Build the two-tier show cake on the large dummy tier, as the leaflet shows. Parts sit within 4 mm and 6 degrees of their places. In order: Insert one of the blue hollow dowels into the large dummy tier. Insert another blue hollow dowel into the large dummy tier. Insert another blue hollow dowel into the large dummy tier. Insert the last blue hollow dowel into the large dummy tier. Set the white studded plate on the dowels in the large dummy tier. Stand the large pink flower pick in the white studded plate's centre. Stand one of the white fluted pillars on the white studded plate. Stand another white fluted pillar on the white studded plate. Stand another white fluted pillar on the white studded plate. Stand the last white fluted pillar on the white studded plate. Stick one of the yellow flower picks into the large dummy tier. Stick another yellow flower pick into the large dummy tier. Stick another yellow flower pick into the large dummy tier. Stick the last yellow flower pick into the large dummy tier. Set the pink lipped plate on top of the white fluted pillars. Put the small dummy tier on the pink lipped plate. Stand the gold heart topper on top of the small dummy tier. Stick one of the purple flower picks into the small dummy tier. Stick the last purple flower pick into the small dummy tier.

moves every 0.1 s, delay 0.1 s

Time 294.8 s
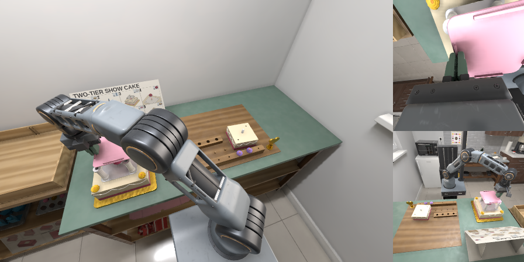C549 R404620332499600500595500532003e480559296

hold
R501499500
hold
hold
R501499500
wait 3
R496501498
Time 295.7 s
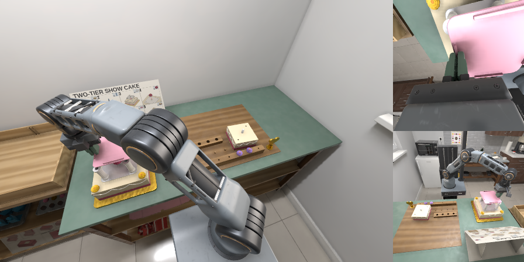C549 R404620332499600501595500532003e481558296

R492503496
R491505496501501499500
R491505496
R494505498
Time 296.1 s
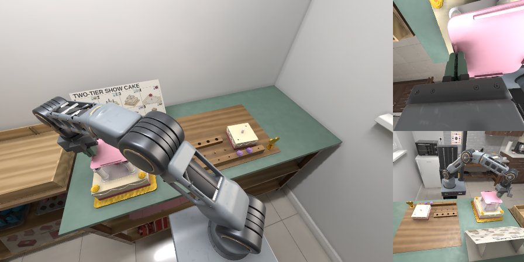C549 R401621330500600501595499531003e477561296

R497503499
R500501500
hold
hold
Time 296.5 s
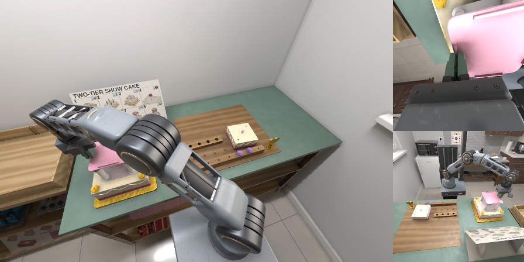C549 R400623330500600501595499531003e477562296

R500500500
R500502500
R500505500
R501506500500499499500
R501505500
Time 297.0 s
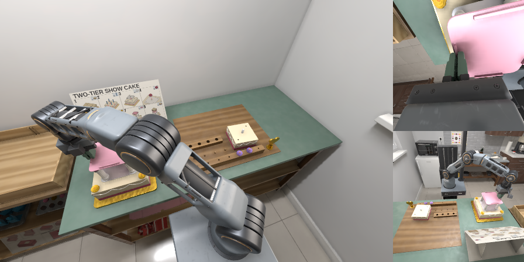C549 R400624330501600501595499532003e476562296

R500505500
R500505500
R500503500
hold
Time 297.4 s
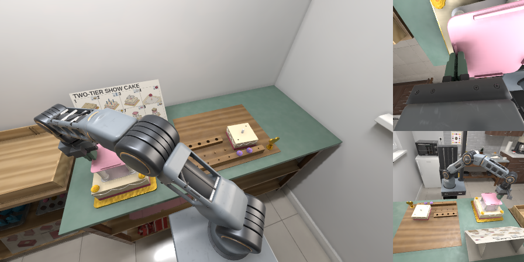C549 R400626330501600501595499532003e476563296

hold
R500500500499500500517
hold
hold
hold
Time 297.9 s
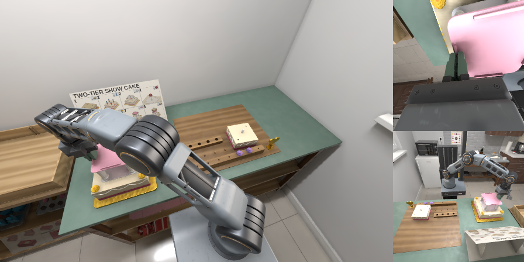C549 R400627330501600501595499532012e476563297

hold
hold
R500498500
R500494500
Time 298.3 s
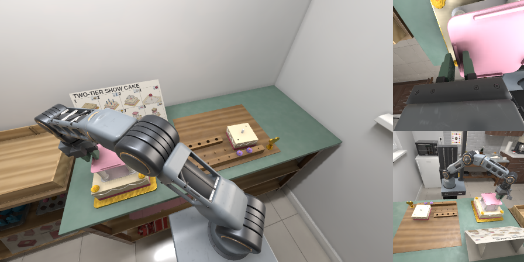C549 R400626330501600501595499532020e476563297

R502488501
R506483503
R515481508
R532482514
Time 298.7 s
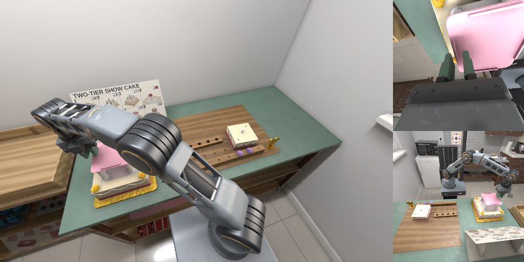C549 R403620332501600501595499532020e479560297

R545484517
R548488517
R544493516500500500500
R537497513
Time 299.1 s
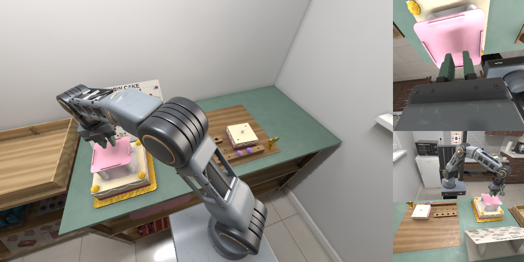C549 R422615339500600501595500532020e493549295

R530498510
R521499507
R519499506
R528499509
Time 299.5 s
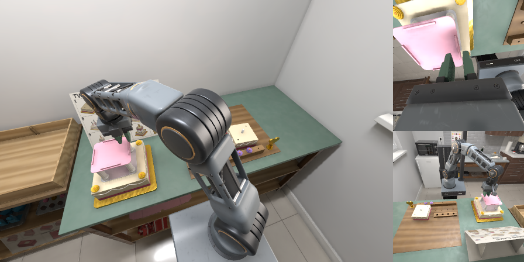C549 R435614343500600501595499532020e500546294

R540499513
R550500517500499500500
R556501519
R559501520
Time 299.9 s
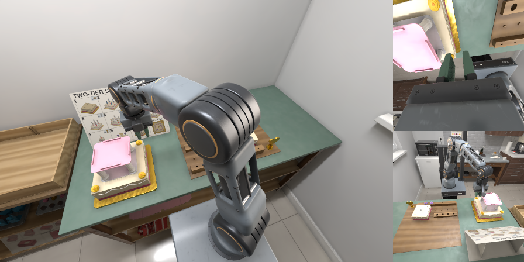C549 R457614351500600500594500533020e511541292

R560502520
R559504521500500500500
R559506521
R559507520
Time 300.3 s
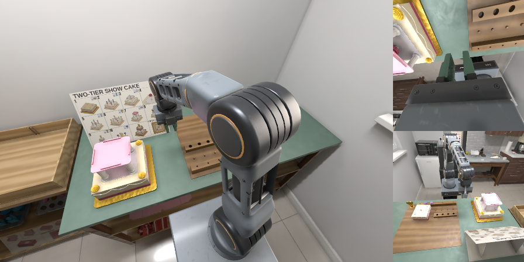C549 R484616360499600500594500533020e521539289

R559508520
R559510521
R557511521
R554511519500499499500
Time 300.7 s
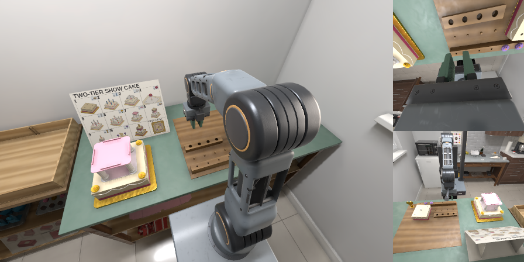C549 R506620367500600500594500533020e525539291

R549511517
R541509516
R532508513500500500500
R523506509
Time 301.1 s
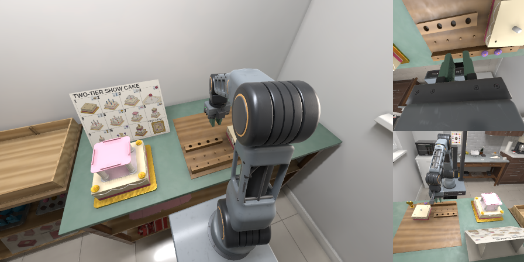C549 R524624374499600500594501534020e528540297

R519505507
R523506509
R531509511
R542514514
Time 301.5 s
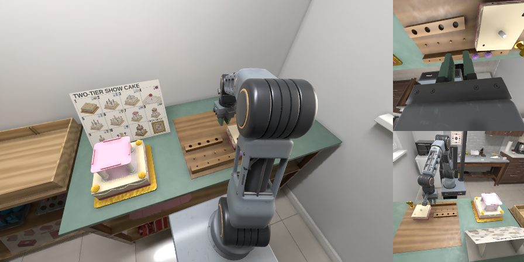C549 R535627377500600499594501534020e531542301

R549517516
R547519515
R540519511
R530518506
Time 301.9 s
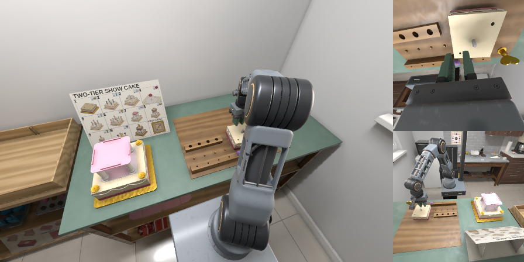C549 R555635383499600499594501534020e538547311

R522516503500499500500
R512512501
R505508500
R501504499
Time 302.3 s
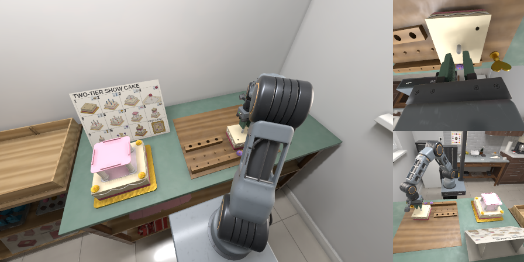C549 R561641384499600499594501535020e541549314

hold
hold
hold
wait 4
R499507500501500499508
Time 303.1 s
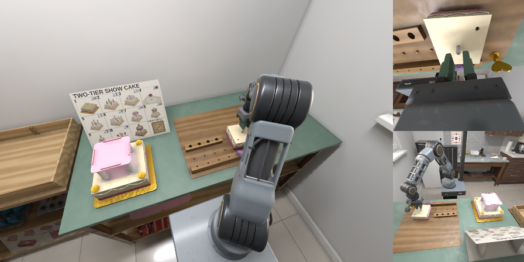C549 R561641384500600500594500535020e541549314

R499513500
R499516500
R500516500
R500515500
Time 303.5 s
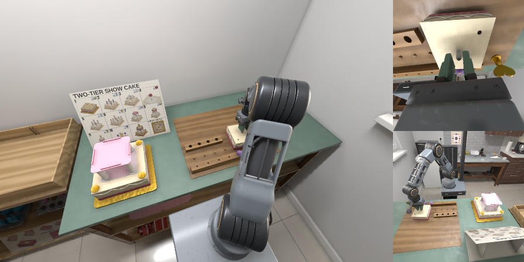C549 R561648384500600500594500535028e541551317

R500513500
R500509500
R500505500
R500503500
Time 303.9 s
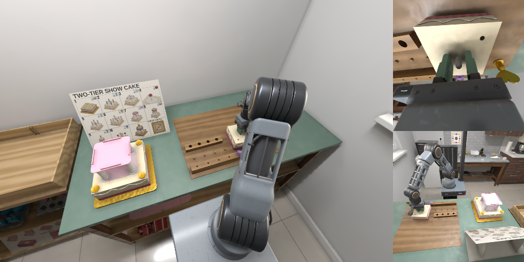C549 R561652384500600500594500535028e542552318

hold
hold
hold
R500500500500500500479
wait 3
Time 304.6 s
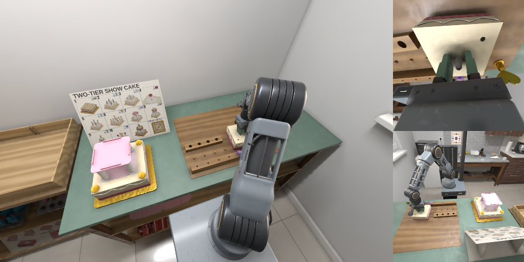C549 R561652384500600500594500535024e542552319

hold
hold
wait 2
R500497500
R500491500
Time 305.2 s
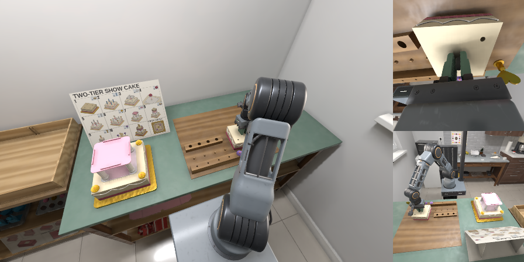C549 R561652384500600500594500535011e542552319

R497485499
R491483497
R480478493501499500500
R467472487
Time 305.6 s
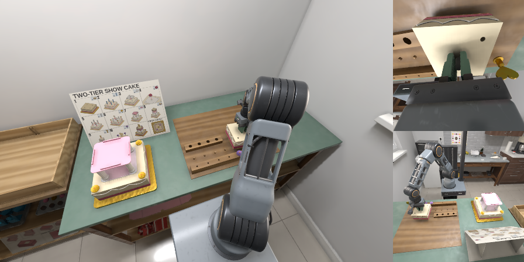C549 R556645382500600501594500535011e539549313

R460471483500499500500
R461475484
R467481486499499500500
R473485489
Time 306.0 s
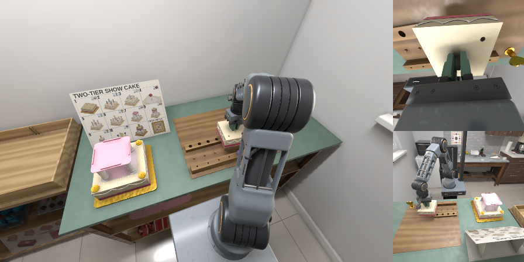C549 R542635376501600501593499536011e532542302

R479488491
R483491493
R479489490500499501500
R468483486
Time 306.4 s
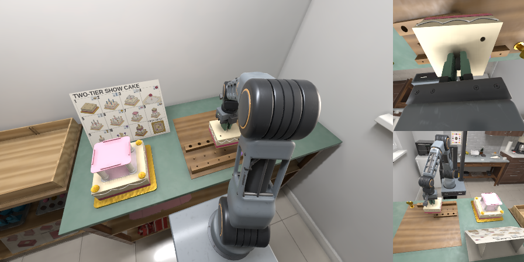C549 R532630372501600500593499537011e530540297

R457478480500499500500
R451477477500499500500
R449476475500499500500
R448476474500498500500
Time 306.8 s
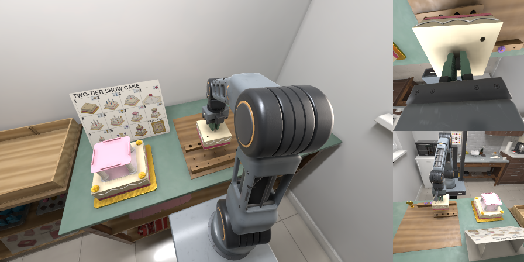C549 R513621363501600501592499538011e527538285

R447477474
R447478473499499501500
R449480474499499501500
R453482475500499501500
